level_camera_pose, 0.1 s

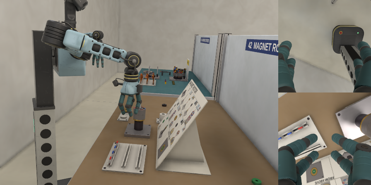R -24 321 992, 0 100 1, 51 -1 86, 24, tips 19 -20 131, 19 20 131, -19 20 131, -19 -20 131. L -303 238 1846, 0 100 0, 42 0 -91, 112, tips 19 66 131, 19 -66 131, -19 -66 131, -19 66 131. Base. Camera 1314, 1 23 97, 100 -5 0
R494580498500600501551499586024t500500500i500500500m500500500r500500500 L424560711500600500542500409112t500500500i500500500m500500500r500500500 B500500500

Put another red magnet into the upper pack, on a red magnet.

R490591487500600500530500595024r500500499 L424560712
